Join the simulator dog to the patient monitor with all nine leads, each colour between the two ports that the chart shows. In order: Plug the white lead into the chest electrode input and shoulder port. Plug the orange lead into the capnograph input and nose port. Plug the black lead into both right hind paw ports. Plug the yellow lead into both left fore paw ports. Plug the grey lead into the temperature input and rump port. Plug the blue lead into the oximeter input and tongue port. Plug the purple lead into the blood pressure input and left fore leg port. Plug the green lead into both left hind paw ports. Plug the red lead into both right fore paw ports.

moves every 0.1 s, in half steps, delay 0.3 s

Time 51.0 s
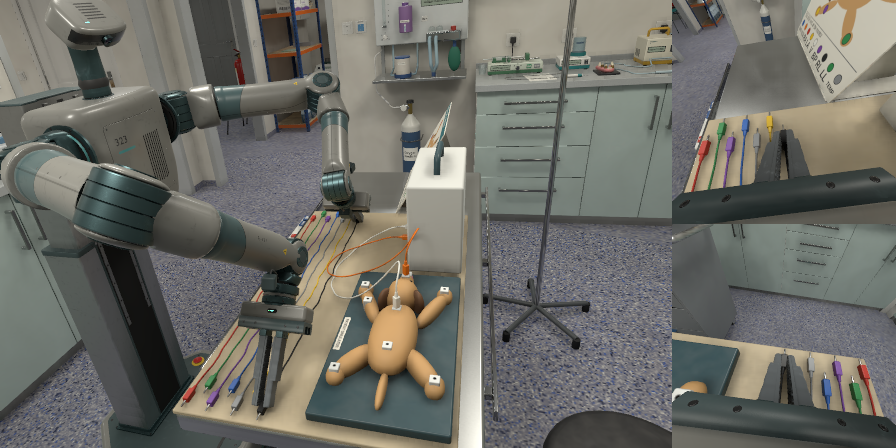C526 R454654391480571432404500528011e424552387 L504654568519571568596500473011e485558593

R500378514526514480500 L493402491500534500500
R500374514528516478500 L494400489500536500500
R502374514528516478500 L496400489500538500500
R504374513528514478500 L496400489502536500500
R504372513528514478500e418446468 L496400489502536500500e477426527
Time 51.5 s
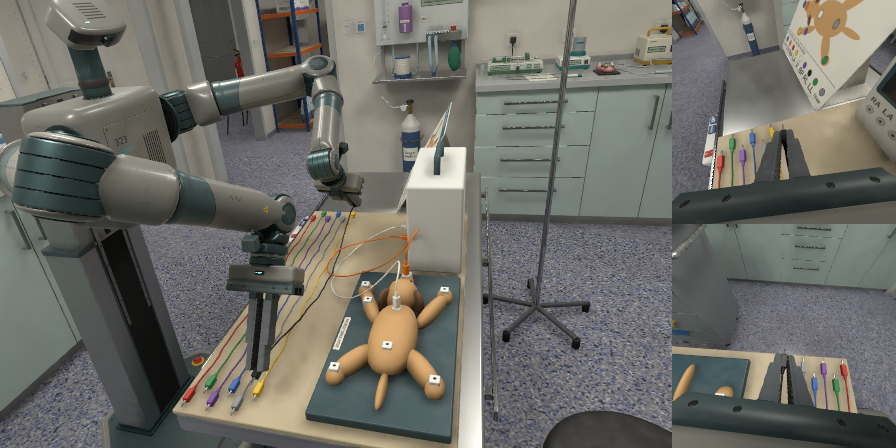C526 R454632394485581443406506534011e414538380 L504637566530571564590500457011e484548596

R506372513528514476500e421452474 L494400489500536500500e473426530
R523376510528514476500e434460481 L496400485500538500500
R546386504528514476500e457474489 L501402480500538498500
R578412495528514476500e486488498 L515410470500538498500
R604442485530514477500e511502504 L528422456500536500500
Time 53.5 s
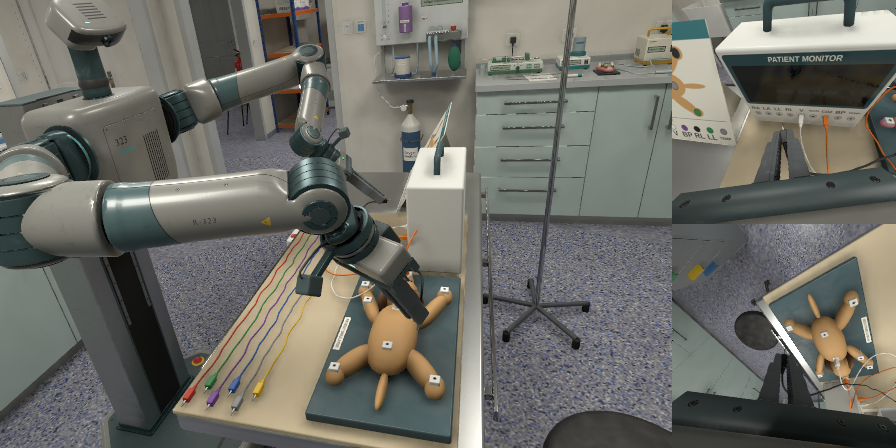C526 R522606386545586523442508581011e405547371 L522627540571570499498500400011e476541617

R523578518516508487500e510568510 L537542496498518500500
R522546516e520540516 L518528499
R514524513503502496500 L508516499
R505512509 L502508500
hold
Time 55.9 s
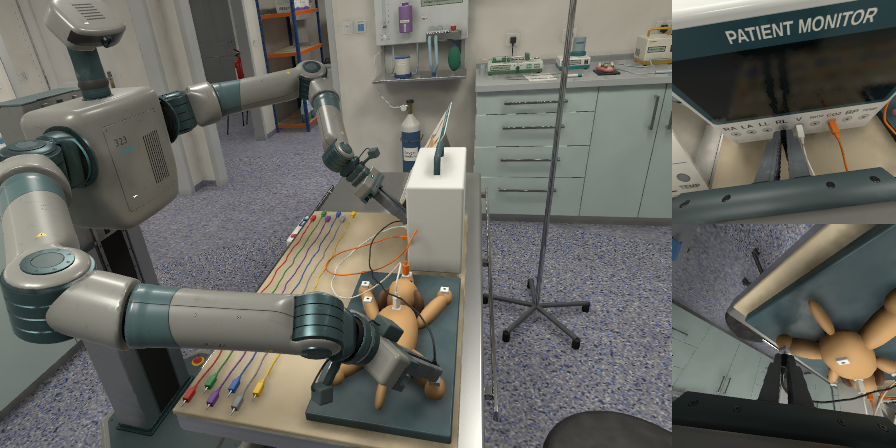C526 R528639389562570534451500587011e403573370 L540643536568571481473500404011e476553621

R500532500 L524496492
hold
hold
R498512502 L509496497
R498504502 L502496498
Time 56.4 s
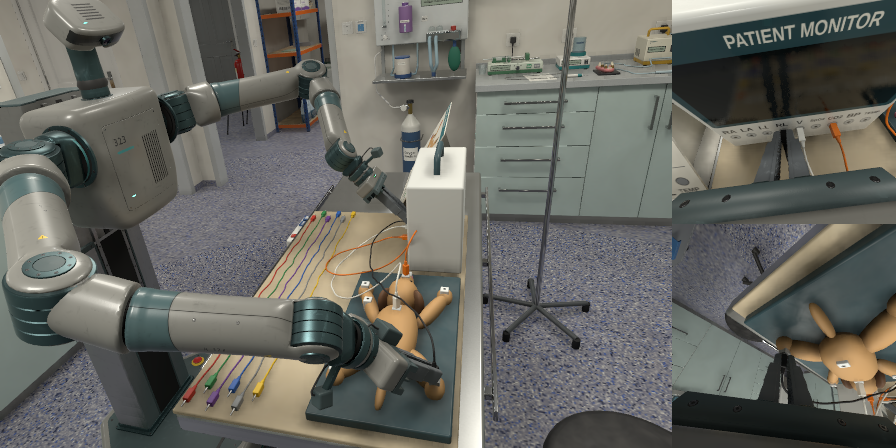C526 R528641389563569535451500587011e403575370 L541643536567572481473500404011e477553620

R498498502 L498496500
R498494500 L494496499
R498494500 L494496499
hold
hold
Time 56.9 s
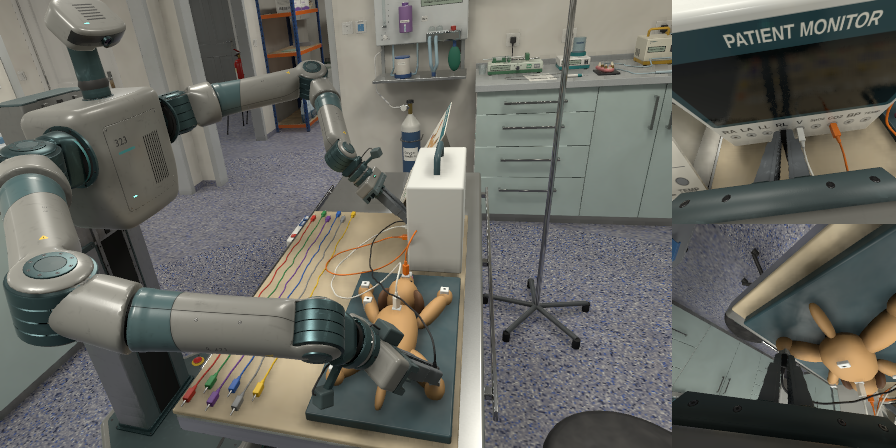C526 R528641389562570535451500587011e403574370 L541643536568571481473500404011e476553620

R498494500500500500510 L494496499500502500510
R498494500500500500507 L494496499500502500507
hold
hold
R490488498498500500500e502488498 L491492505
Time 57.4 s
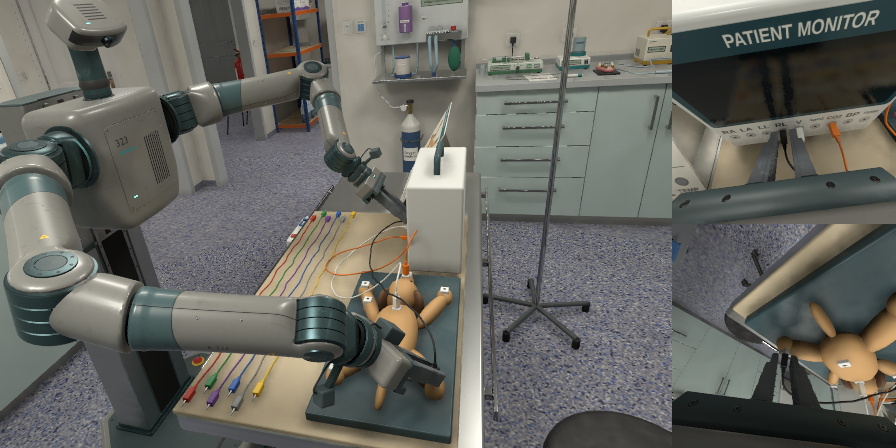C526 R528640389562571535451500587021e403574370 L541643536568571481473500404021e476553621

R475472490496500501500 L478478508500498500500
R457444479491496507500 L466462510500488500500
R444422472481490515500 L455452513500476500500
R444402472474486522500 L455448513500466500500
R449392475469484525500e511406504 L457446513500462500500
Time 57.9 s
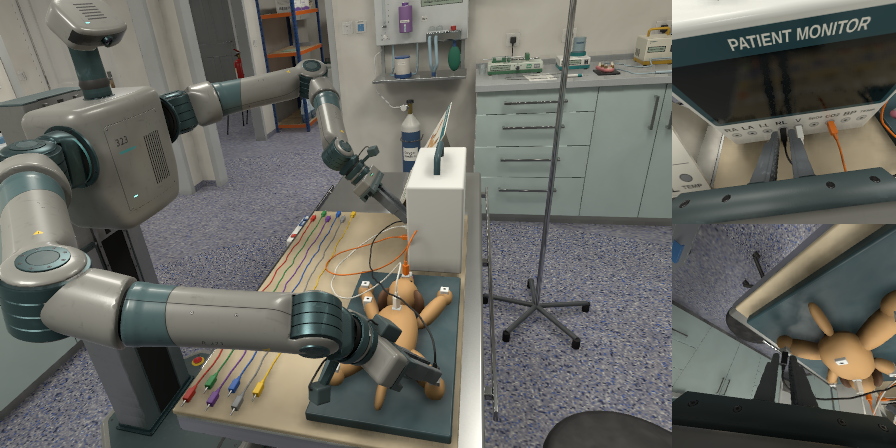C526 R526638388561572534451501587018e402571369 L539641536568571481473500404018e476552622

R454388484467484527500e518402513 L462444512500460500500
R452386498467484527500e521404518 L464440510500460500500
R440400520467484529500e515414519 L463440512502460500500
R425422546467484529500e507420517 L463440514502458498500
R416454567467484529500e503432517 L458448519502458498500
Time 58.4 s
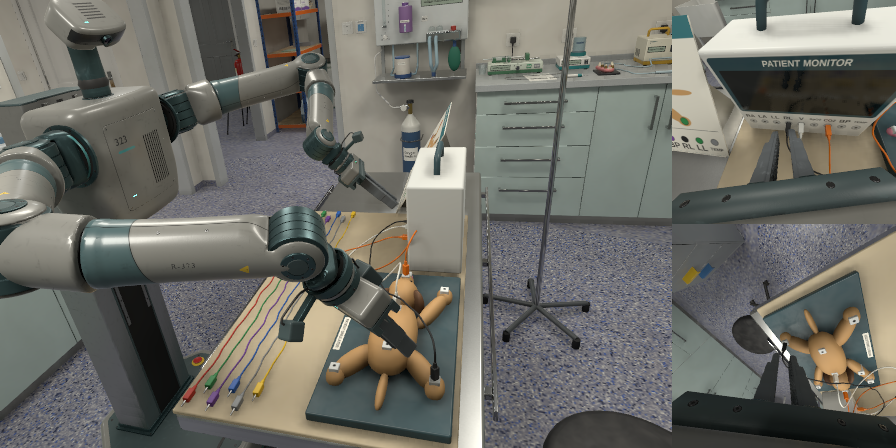C526 R515616382546586523441510580018e398553366 L530629539571571499499499400018e477547618

R409478582467484527500e511440520 L451462524500458500500
R410492588467484527500 L444476531500460500500
R409500592467484529500 L441490535500460500500
R409502592469484529500 L441502537502460500500e511500459
R407504592469484529500 L441510537502458500500e511492457
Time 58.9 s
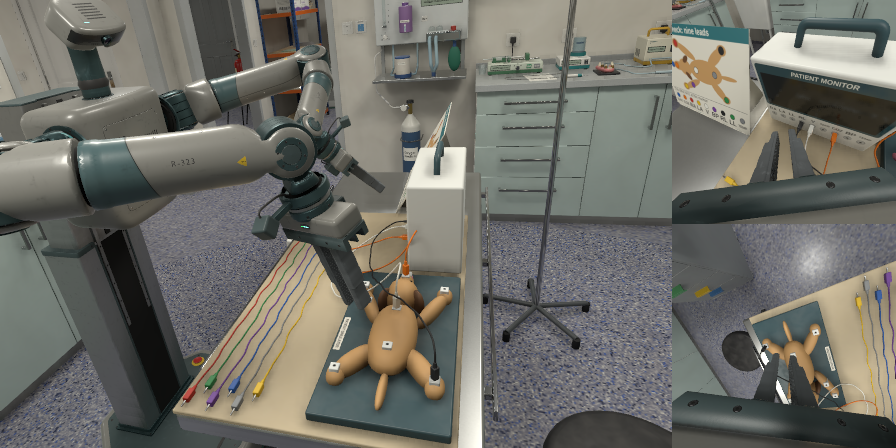C526 R498603394526597504430516569018e398536369 L520618543568571521530499405018e479541609

R410504590469484527500 L443514537502460500500e508482453
R408506590467484527500 L443520537500460500500e507482459
R409516584467484527500 L449526538500460500500e507492461
R409536572469484529500 L453534539500458500500e509506471
R417562547469486529500 L461542540500458502500e507508471
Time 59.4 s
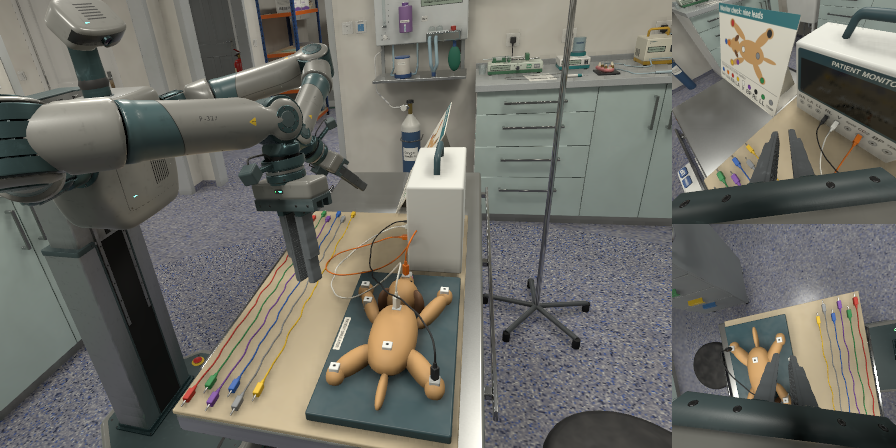C526 R478604414507598481419517556018e404526376 L507620550558570541558500418018e481539601

R433586515469486529500 L469548539500460502500e506514477
R450602485469484527500 L478550537500460502500
R461608465469484527500e566560544 L484554534500460500500
R469610456469484527500e564570543 L490556533500460500500
R473608453467484525500e563576547 L497560532500460500500
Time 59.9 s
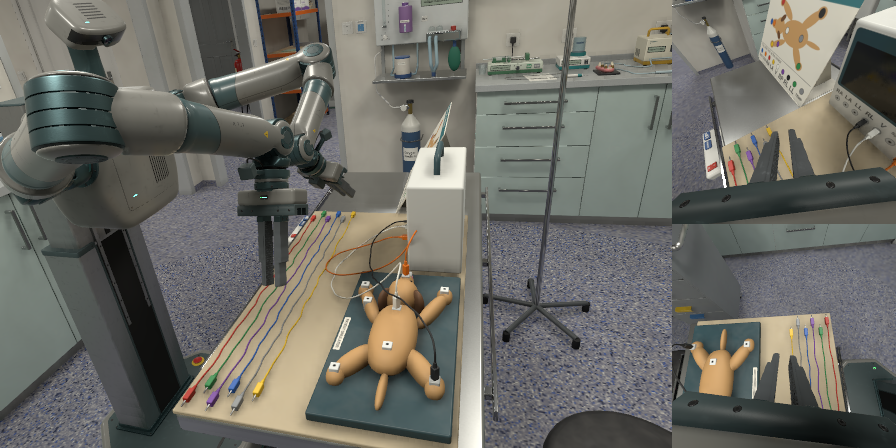C526 R460616424491590456410512542018e418523389 L498629559542571557580500440018e483539594

R477598458472486522500 L499558530500464500500
R484578465479490517500 L500552524500472500500
R488554476488494510500 L499540520500482500500
R491534484493496503500 L500526514
R493516493498498500500 L499514508
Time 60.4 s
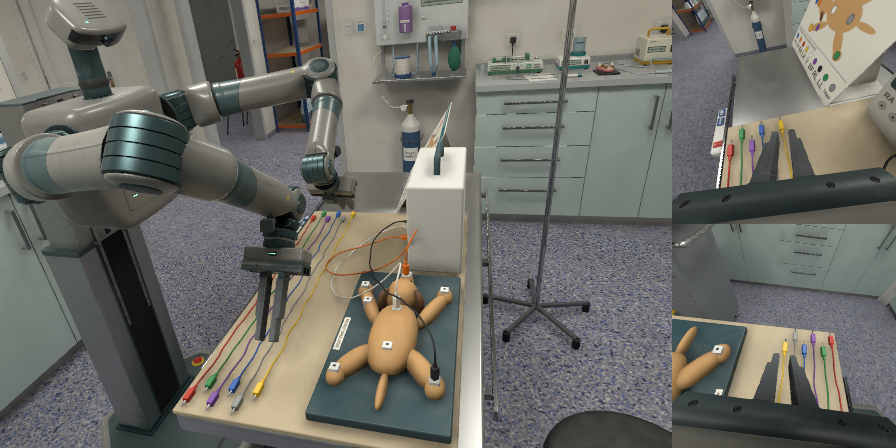C526 R454640415481574435404502529018e432538399 L497642566523571567594500467018e484549594

R494506497
hold
hold
hold
R490514466 L510512536
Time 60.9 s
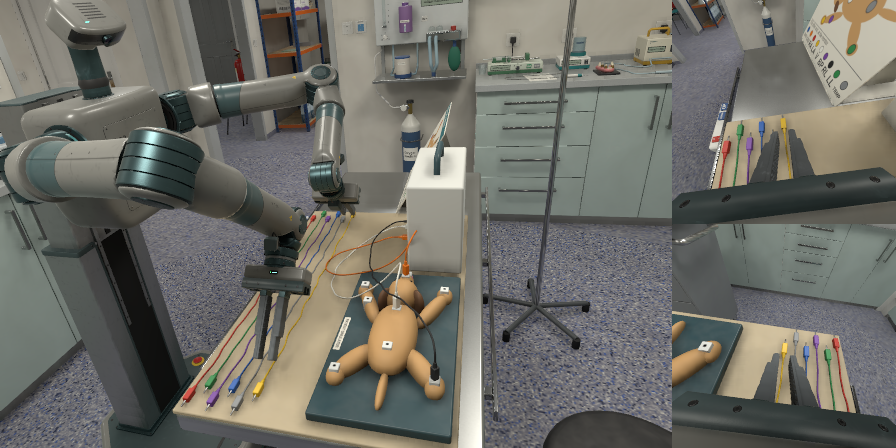C526 R453647412481571432404500527018e434545400 L498647568519571568596500473018e485554594

R480528436e463536443 L519526566
R476536435e463546445 L517536568
R485532459e477538466 L509532540
R492522485 L504520515
R499508494
L498502502
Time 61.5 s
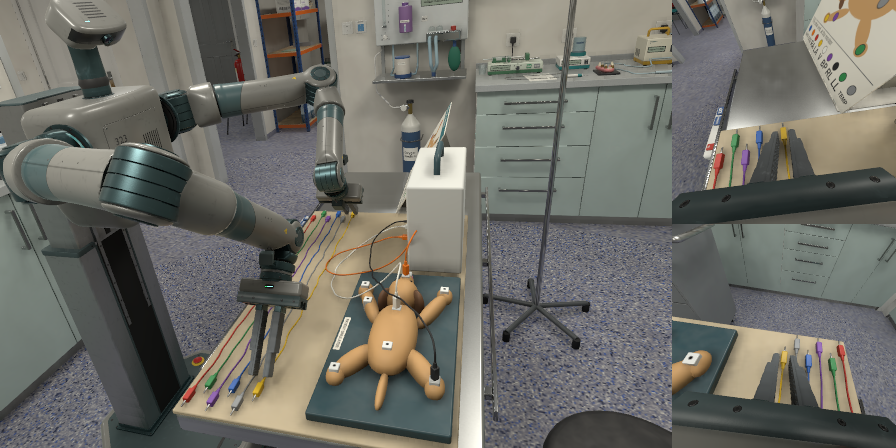C526 R451651403480571432404500528018e430549393 L500651577519571568596500473018e483555601

hold
hold
L498498500
R498498502500500500482 L498498500500500500482
hold
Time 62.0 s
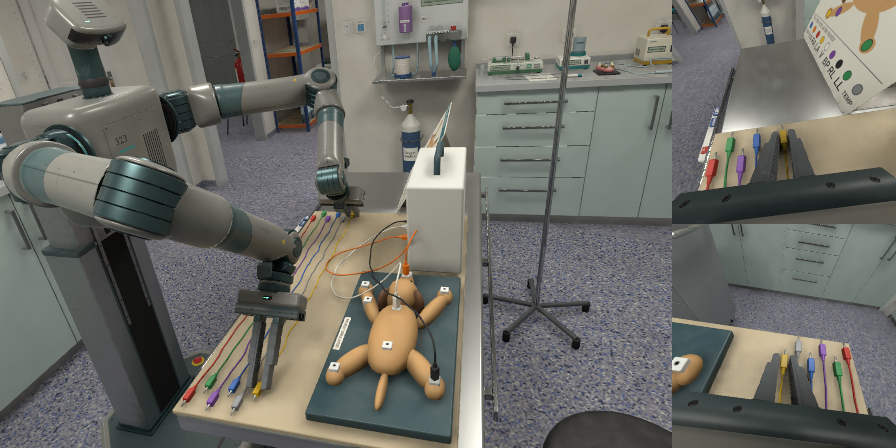C526 R450654401481571432404500527018e429552392 L501654579520571568596500472018e483557603

hold
hold
hold
hold
R499472504502500498500 L497478495500504500500
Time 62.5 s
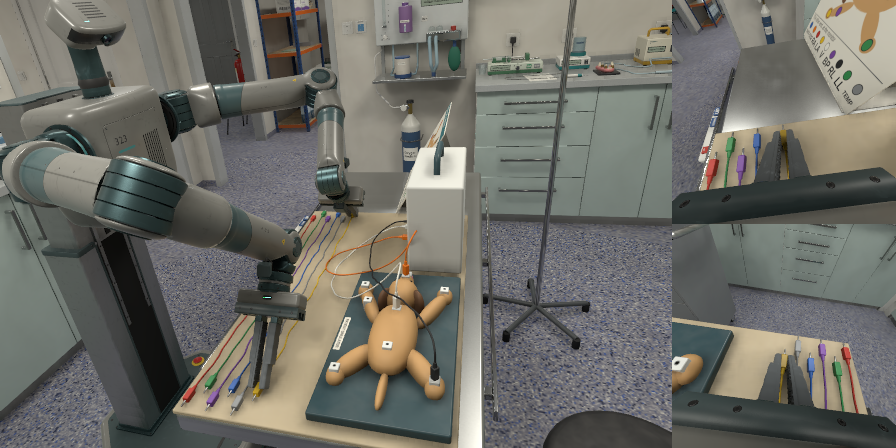C526 R450654401481571432404500527011e429552392 L501654579519571568596500472011e483557602

R501444508507502495500 L495456491500508500500
R502410512516508487500 L494438487500520500500
R502390514526514480500 L492434485500530500500
R501378516531516475500 L492434485500538500500
R503376519533518473500e407422440 L494436485500540500500e490446512
R505378521533518473500e407432448 L499436484500542500500
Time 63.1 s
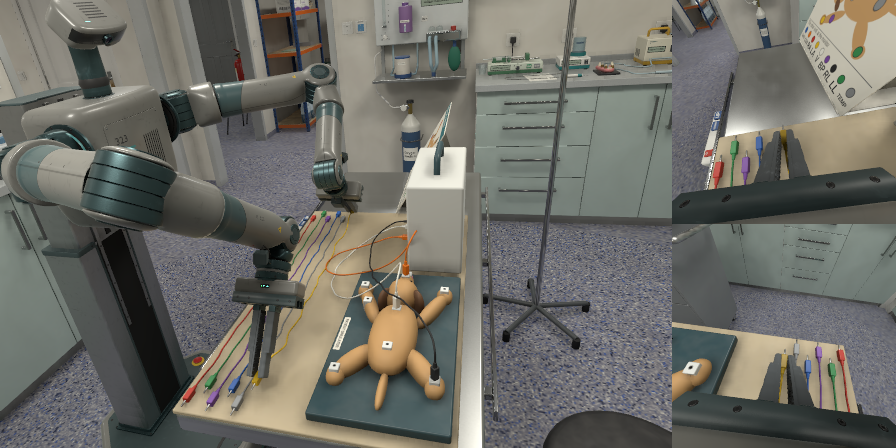C526 R451646403482574435404502529011e425546389 L501648578523571567594500467011e482553604

R512382526535518473500e412442457 L503438482502542500500
R526392541535516473500 L510442477502542500500
R541408558533516473500 L519448473500542500500
R558434575533516473500 L530460467500542500500
R570460587533516473500 L541474464500542498500
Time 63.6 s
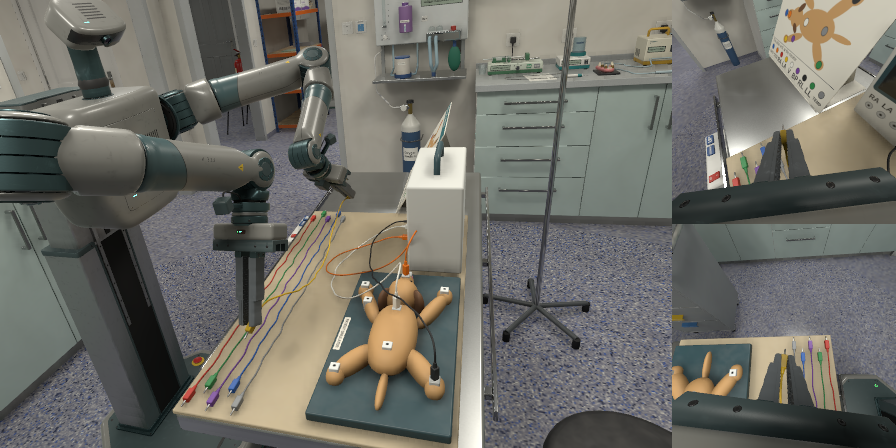C526 R452619407492591458410512543011e404529375 L500634574543571556579500439011e480541608

R576482592535516473500e521508510 L547490463500542498500
R577494594535516471500e525514510 L551500464500542500500e491508531
R579498595535516471500e527520511 L550508466498542500500e490528545
R579498595535516471500e529526509 L550512468498542500500e487544555
R579498595535516471500e531530509 L552516470498544498500e484550556
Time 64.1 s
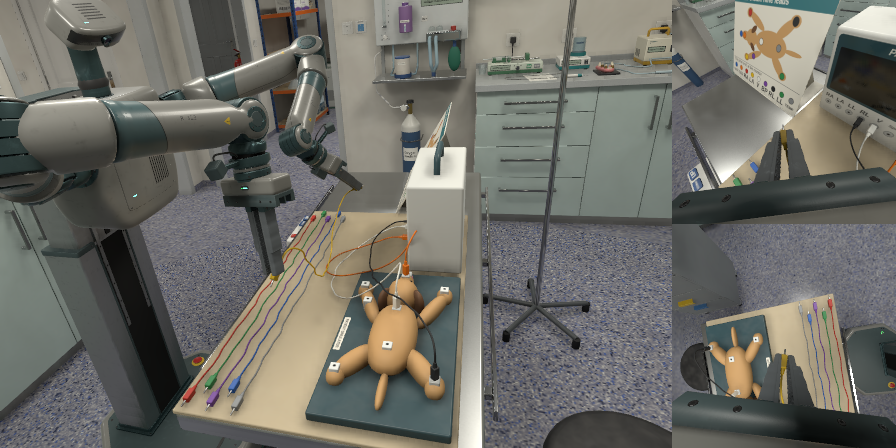C526 R465605423508598483420516558011e401525374 L507626566559570540556501417011e477534611

R579502595535518471500e533534510 L551516472500544498500e482550558
R580512593536518470500e533542510 L553518473500544498500e482548556
R576526588536516470500e533554508 L553518473498542500500e479536551
R565554574536516470500e525574498 L553522476498542500500
R549582557535516471500 L554524479498544500500e479526543
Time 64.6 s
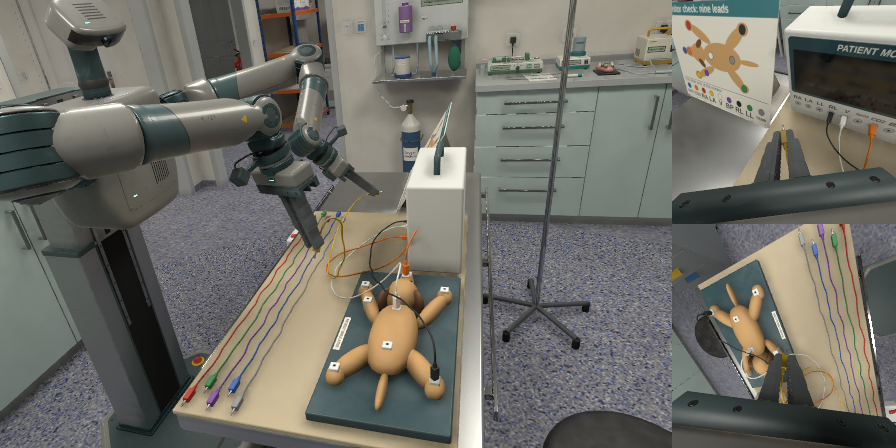C526 R483605445528596507432514572011e408530377 L519629559568571519526501403011e474542622

R534604536535516471500 L552528482498544500500e476540547
R525612522535516471500 L549532484498542500500
R524600516531512475500 L542534489498536500500
R523580518524510480500 L534536492498530500500
R522552514 L521532497500518500500
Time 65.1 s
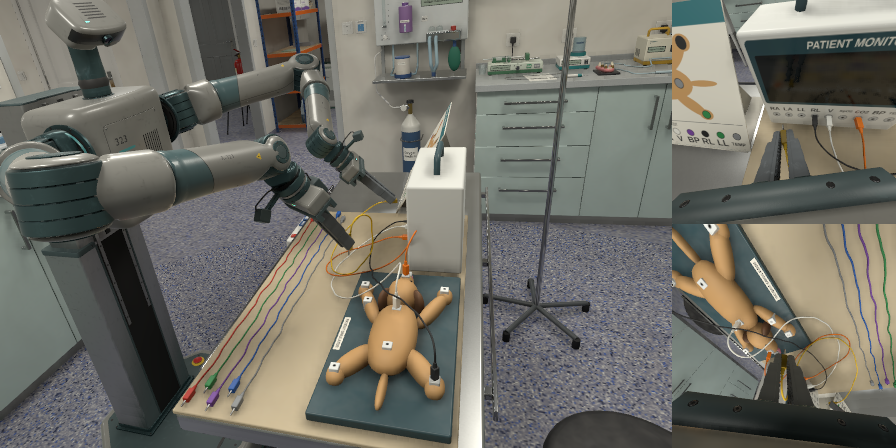C526 R497618460549583526445507583011e412546377 L532635554570571495493501400011e470549632

R514532513 L510524500
L504510499
R502504502 L500502500
hold
hold
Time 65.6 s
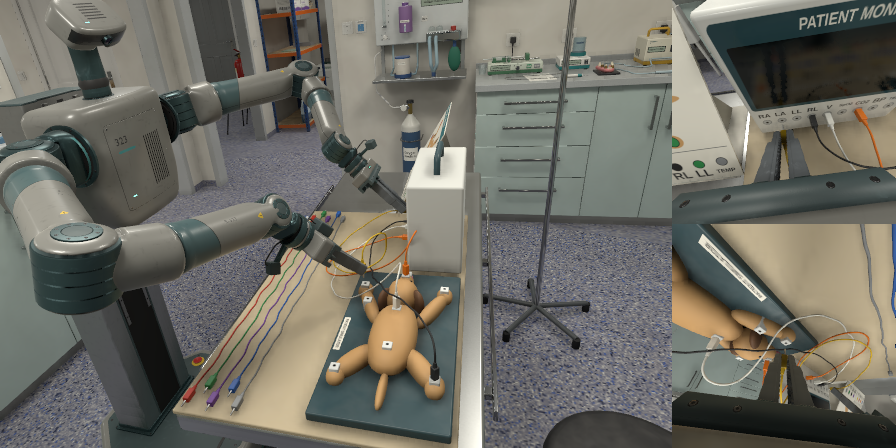C526 R503634464561571534451500587011e411567375 L539642552568571481473500404011e468554636

hold
L498498500498502500500
hold
R496498499
hold
hold
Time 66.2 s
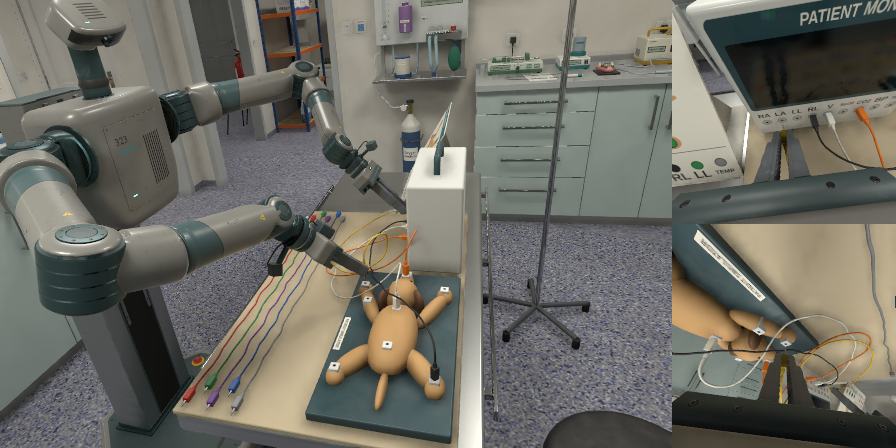C526 R504635464562571534451500587011e411568375 L540643552568571481473500404011e468554635

R496500499
hold
hold
R498498500
R498502500 L502498498
R498510500 L509498495
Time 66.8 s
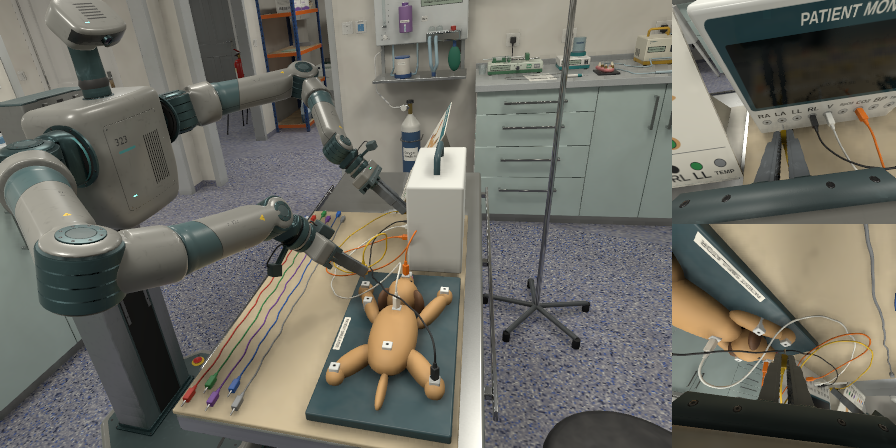C526 R503635464561571534451500587011e411568375 L540643552568571480472500404011e467554636

R498516500 L515498494
R498518500 L517498495
R498516500 L517498495
R498514500 L515496494
R496514499 L513496496
L509498495500500498500
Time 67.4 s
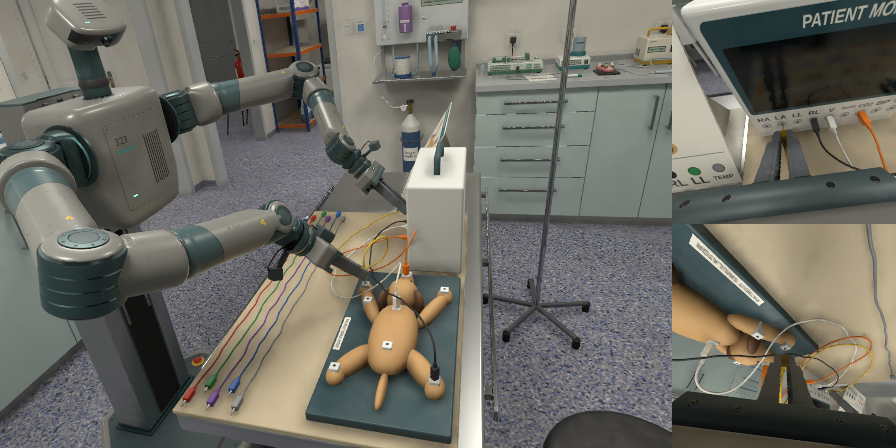C526 R503638464561571534451500587011e411570375 L542643552568571480472500404011e468554634

hold
hold
L502496498
hold
R496508499 L507496497
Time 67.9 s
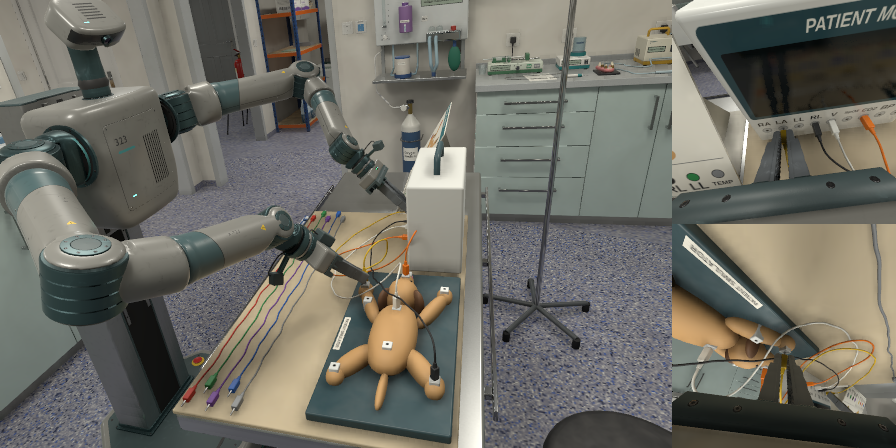C526 R503639464562570535451500587011e411572375 L544643551568571481473500404011e469554633

R496516499 L515496494
R496524499e505508505 L520496491
R496530499500500502500e505508505 L524496492
R496532499e505508505
hold
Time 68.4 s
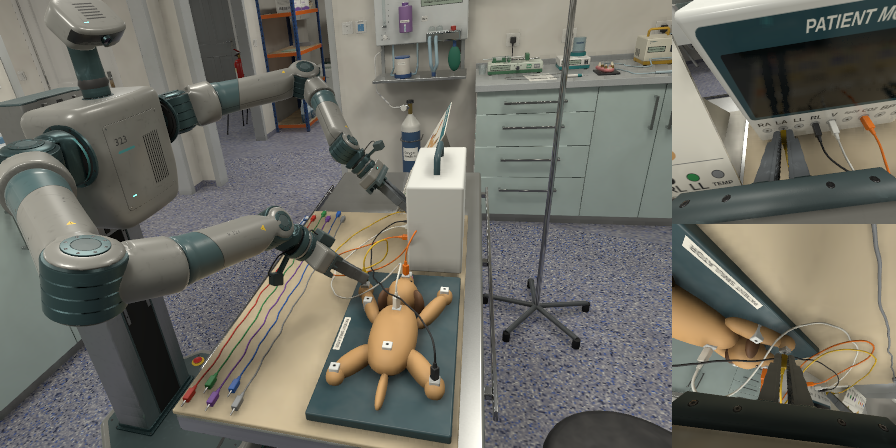C526 R503640464562570534451501587011e411572375 L544643551567571481473500404011e470554633

R496516499 L511496496
R496508499 L505496497
R496500499 L500496498
R496496499 L496496499
R496494499 L494496499
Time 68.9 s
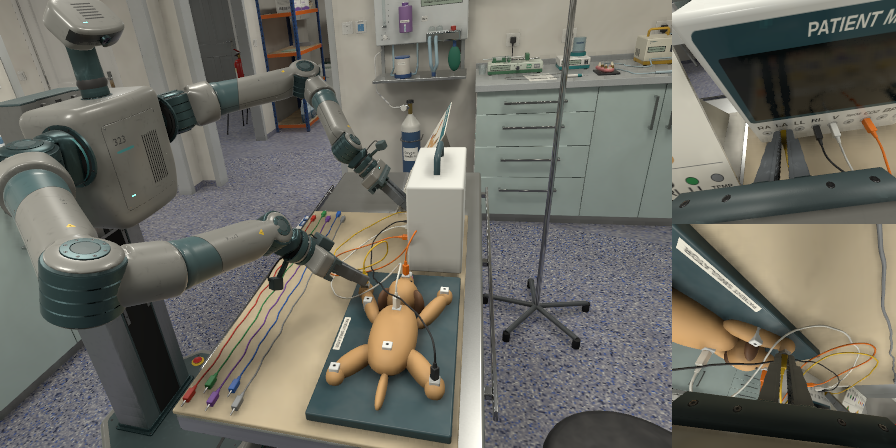C526 R503641464564569535451501587011e410573375 L546643551567572481473500404011e470554631

hold
hold
R496494497500500500510 L496496499500500500510
R496494497500500500507 L496496499500500500507
L496496499
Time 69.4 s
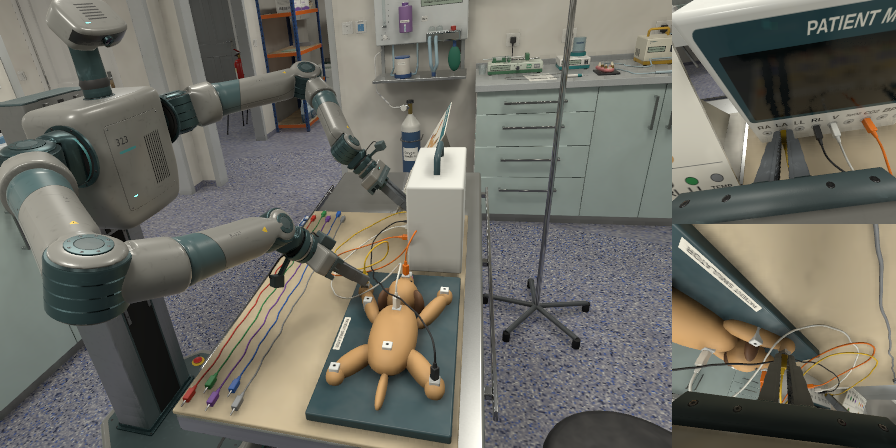C526 R503641464562571534451500587011e411572375 L546643551568571481473500404011e470554632

hold
R496496499 L496496501
R481480493498498502500 L483482505500498500500
R465458482493496505500 L468466509500492500500
R450434473484492513500 L453450512500480500500
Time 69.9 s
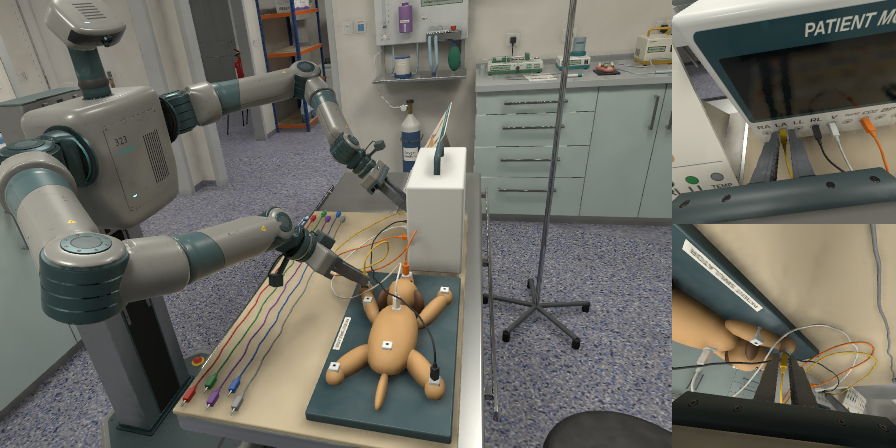C526 R503640463562571534451500587018e411571375 L545643551568571481473500404018e470554632

R444416470474488520500 L449440514500468500500
R450404473467486525500 L451436514500460500500
R455398478465484529500 L455436513500458500500e518466465
R459396479464482530500 L458432511500458500500
R456398474464482530500 L458432509502456500500
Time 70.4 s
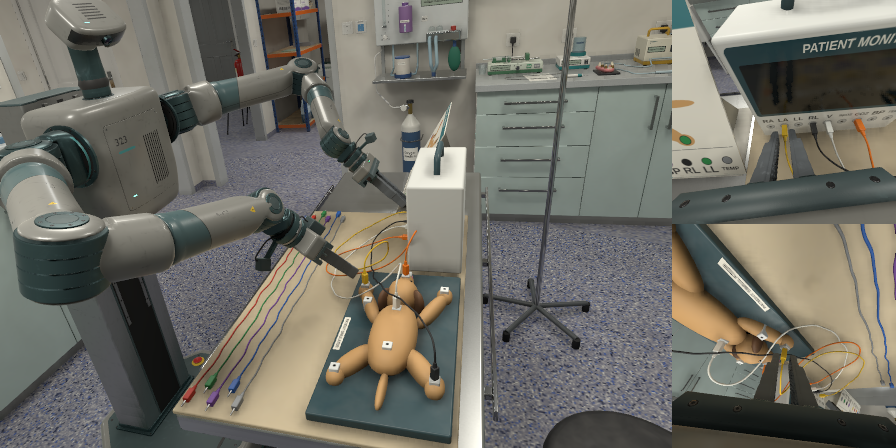C526 R496630459556577531448504585018e409559373 L538635553570571488483500401018e468551635

R442414460464482530500e501402529 L450440506502456500500
R430432448465484529500e490420521 L439452500502456500500
R420458434465484529500e484440511 L428468496502456500500
R415478427465484529500e483458505 L422482493502456500500
R413494424464484530500e486472500 L420496493502456500500
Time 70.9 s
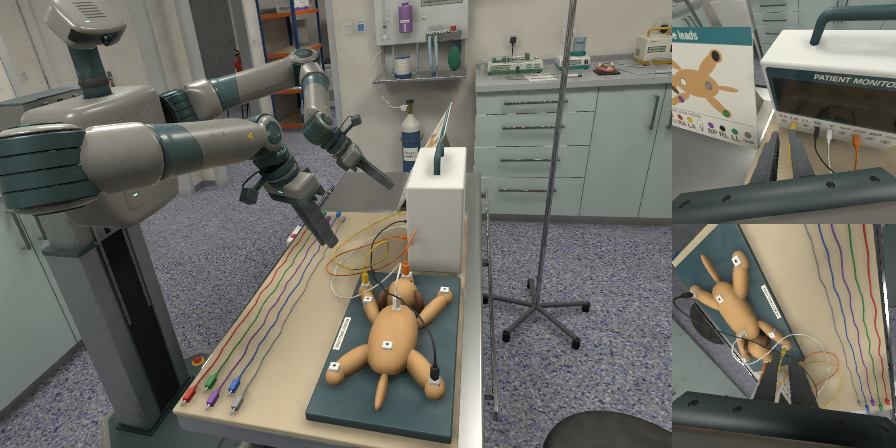C526 R486609453535593513435514575018e411532378 L529621555570571510515499401018e472543627

R414504423464484530500e488476502 L420506491500456500500e534494406
R416512423464484530500e491482503 L419512488500456500500e532476394
R418520423465484529500e498488502 L419514488502456500500e523462388
R424536424465484529500e508502503 L420520493502456500500e517460389
R431552428465484529500e521514510 L423526497502456500500e515476401
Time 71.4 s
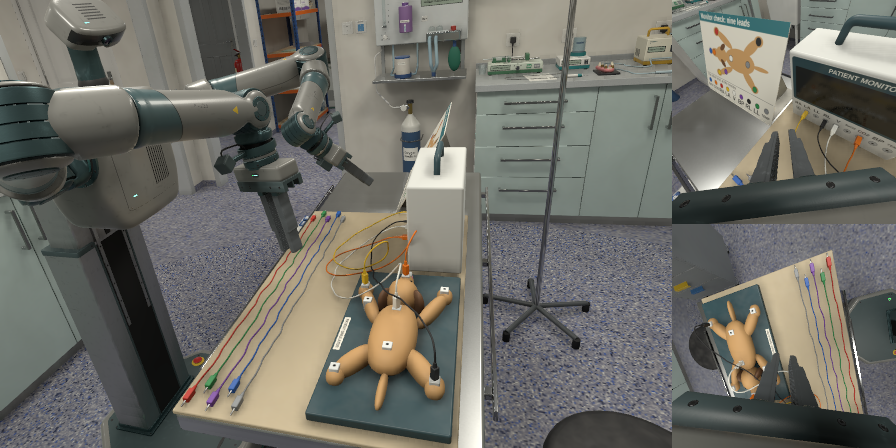C526 R468604437514599491423517562018e406522379 L512618554563571533547500412018e479541611

R446572436465484529500e539526519 L430538504500456500500e511488413
R457584444465484529500 L439548510500456502500e510508431
R468594450465484529500 L454560519500456502500e512532455
R475596453465482529500 L467566525500456502500
R479598456465482527500 L482570532500456500500
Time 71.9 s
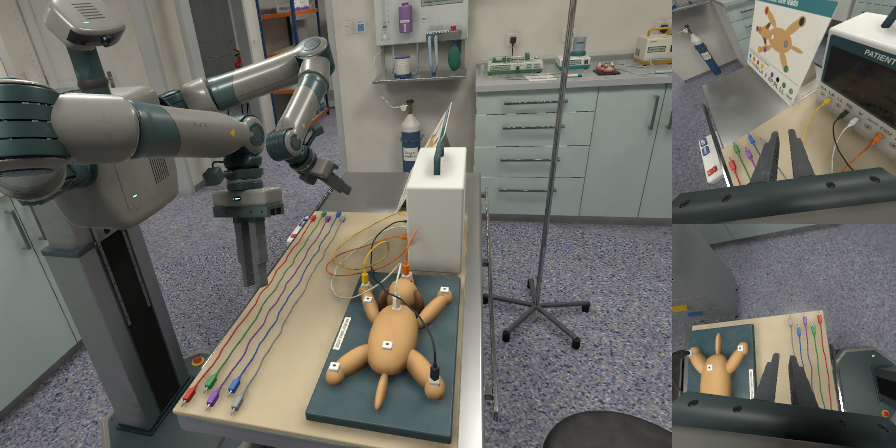C526 R454612422498595468414514548018e407523379 L497622552551570550571500429018e483535589

R478596460467484525500 L492570533500458500500
R480586464472486522500 L499564532500464500500
R483572469477488516500 L500554526498472500500
R488550478486492510500 L499538520498484500500
R490530486 L500524514
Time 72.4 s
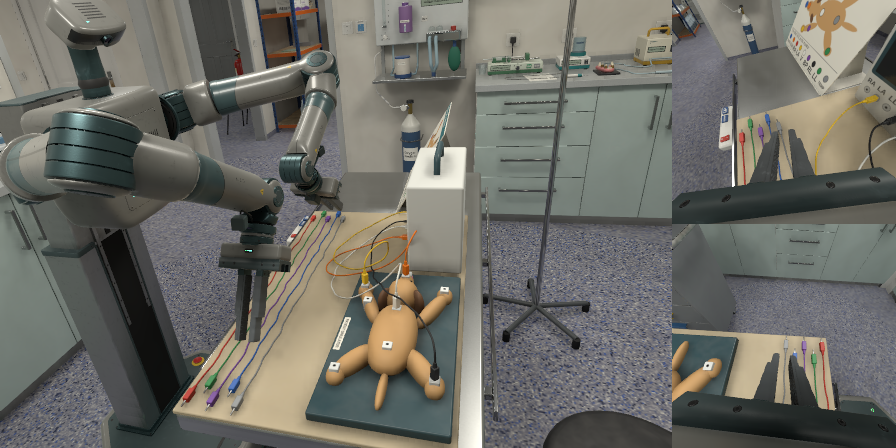C526 R447636409483579441406505533018e422535388 L489638557528570565592500460018e485545583

L499512508
R496504497 L498504502500500500500
hold
hold
hold
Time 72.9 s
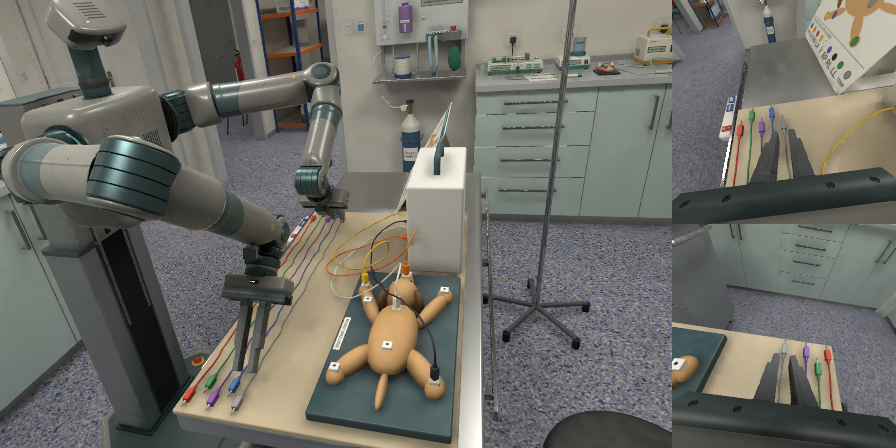C526 R444647405481571432404500527018e428545392 L489647562520571568596500473018e486552586

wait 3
R500496502
hold
hold
R498498502
hold
hold
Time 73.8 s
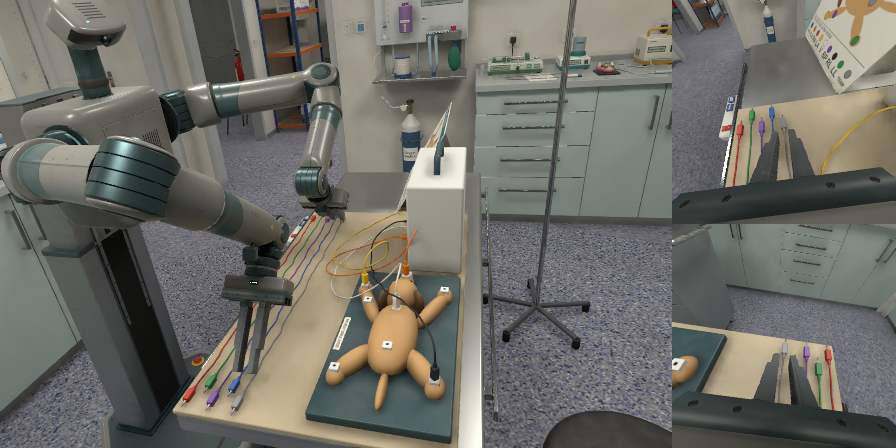C526 R445647405481571432404500527018e428545392 L489647561519571568596500473018e486552586

R487514467e480520474 L510512538
R478528436e458536448 L519526570
R476538435e460540451 L519536570
R486534461e478536474 L509534540
R494522485e495520493 L504522515
L501510506
hold
